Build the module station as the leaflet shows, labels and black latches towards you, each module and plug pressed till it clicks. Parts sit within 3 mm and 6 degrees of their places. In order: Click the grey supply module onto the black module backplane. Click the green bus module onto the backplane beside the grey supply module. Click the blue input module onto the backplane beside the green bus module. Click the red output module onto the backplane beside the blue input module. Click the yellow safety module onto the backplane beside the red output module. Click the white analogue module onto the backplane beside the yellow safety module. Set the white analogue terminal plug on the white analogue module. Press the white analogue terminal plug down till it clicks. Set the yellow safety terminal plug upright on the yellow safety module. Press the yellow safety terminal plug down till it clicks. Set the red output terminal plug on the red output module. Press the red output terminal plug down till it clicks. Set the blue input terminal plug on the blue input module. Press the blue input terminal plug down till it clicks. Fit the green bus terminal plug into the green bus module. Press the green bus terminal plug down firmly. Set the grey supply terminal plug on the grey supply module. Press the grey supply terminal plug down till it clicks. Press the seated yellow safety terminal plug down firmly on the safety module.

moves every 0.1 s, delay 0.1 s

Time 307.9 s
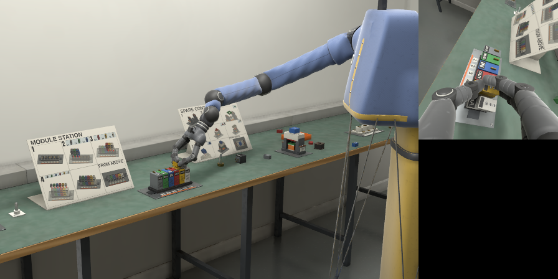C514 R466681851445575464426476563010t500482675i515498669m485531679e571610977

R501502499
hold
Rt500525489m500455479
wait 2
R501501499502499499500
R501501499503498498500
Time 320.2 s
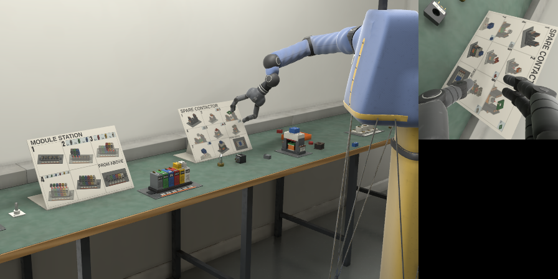C514 R545654994439575525426434517061t500457677i515541678m485541678e654564999

R527503545508500496500
R527503545507500495500
R527503544507501495500
R527503544507501495500
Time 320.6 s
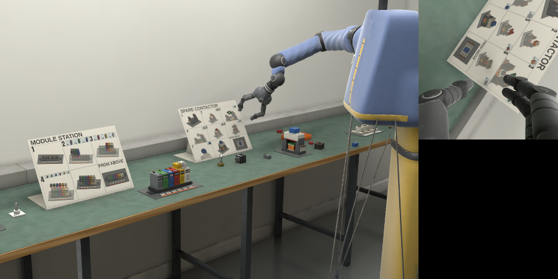C514 R557656999444576534422438509061t500457677i515541678m485541678e673557999

R527504544506500495500
R527505544506500495500
R527505544506500495500
R527505544505499494500
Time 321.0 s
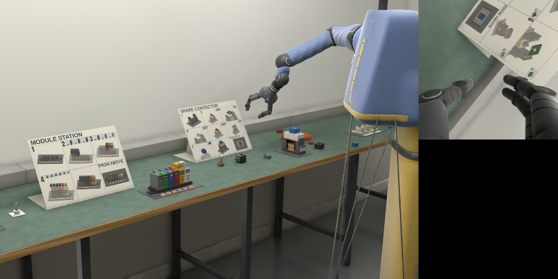C514 R570659999451576542417445503061t500457677i515541678m485541678e689549999

R527506544503499494500
R527507545503499494500e537484497
R527507545502499494500e533486498
R527508546500499494500
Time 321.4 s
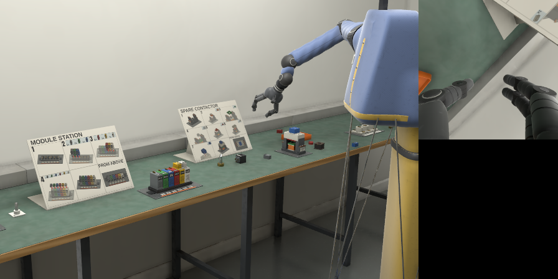C514 R582663999458579544412453500061t500457677i515541678m485541678e704541999

R527510545498498493500
R526510544495498493500
R526511544492497493500
R526512544489496492500
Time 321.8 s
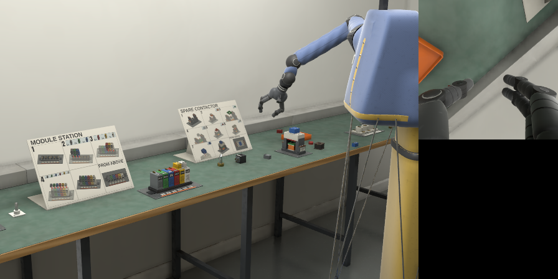C514 R592667999464585539408461500061t500457677i515541678m485541678e715534999

R524513541486496492500
R520512536484496493500
R517511531483496494500
R515511527482496495500e490510503
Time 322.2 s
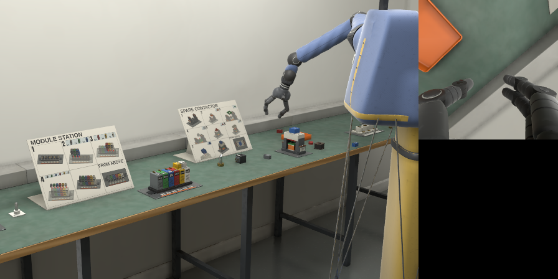C514 R603675999473595514404473501061t500457677i515541678m485541678e716532999

R513512523482497496500
R512513521483497496500
R511513520483497496500
R510515518482497496500
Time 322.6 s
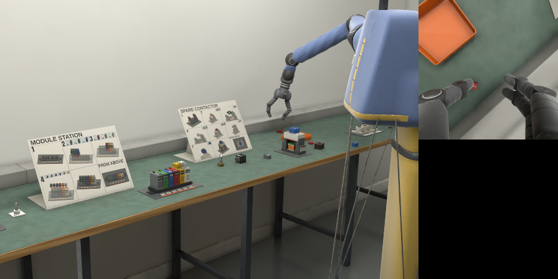C514 R608681999478597486402479503061t500457677i515541678m485541678e709538999

R510519517482496497500
R509522516484497497500
R506523511488498498500
R504522505493499499500
